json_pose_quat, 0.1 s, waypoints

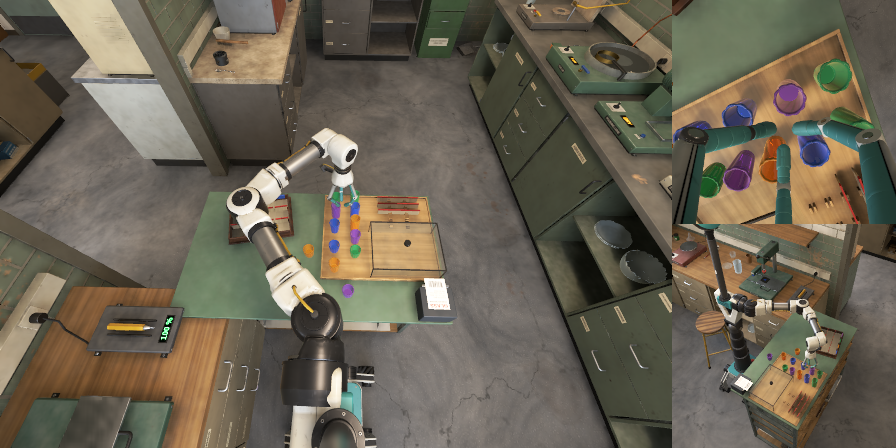R -22 -750 133, 0 1 -100, -82 -58 0, 20, tips 0 -16 199, 14 9 199, -14 8 199. Base. Head -88 58. Camera -19 -82 1050, 2 -52 -85, -100 -3 0
{"arm": {"position": [-0.022, -0.750, 0.133], "rotation": [0.003, -0.888, 0.461, 0.003], "gripper": 0.020, "thumb": [0.000, -0.016, 0.199], "index": [0.014, 0.009, 0.199], "middle": [-0.014, 0.008, 0.199]}, "base": [0.000, 0.000, 0.000], "head": [-1.537, 1.013]}

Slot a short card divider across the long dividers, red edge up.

{"arm": {"position": [-0.096, -0.760, 0.133], "rotation": [0.002, -0.890, 0.456, 0.002], "gripper": 0.019, "thumb": [0.000, -0.015, 0.199], "index": [0.015, 0.009, 0.200]}, "base": [0.000, 0.000, -0.001], "head": [-1.526, 1.013]}
